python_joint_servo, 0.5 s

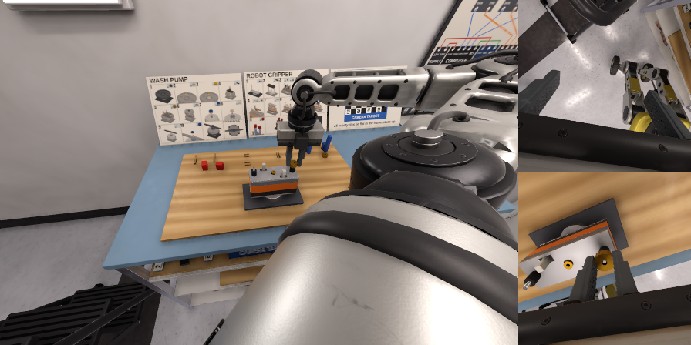R joints 74 107 -79 127 -89 84 71, 258 -430 161, 0 0 -100, -78 -63 0, 22. L joints 15 119 12 114 128 -101 27, 288 365 388, 0 0 -100, 0 -100 0, 110. Torso joints 446. Base. Head -51 45. Camera 91 -63 502, 45 -55 -70, -77 -63 0
right.servo_j([1.290, 1.873, -1.384, 2.223, -1.552, 1.458, 1.244])
right.gripper.move(0.022)
left.servo_j([0.253, 2.083, 0.211, 1.993, 2.236, -1.761, 0.478])
left.gripper.move(0.110)
torso.move(0.446)
base.move(0.000, 0.000, 0.000)
head.move(-0.885, 0.781)

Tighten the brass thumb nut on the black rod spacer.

right.servo_j([1.297, 1.873, -1.393, 2.228, -1.562, 1.457, 2.413])
right.gripper.move(0.012)
left.servo_j([0.254, 2.082, 0.209, 1.995, 2.234, -1.759, 0.479])
torso.move(0.447)
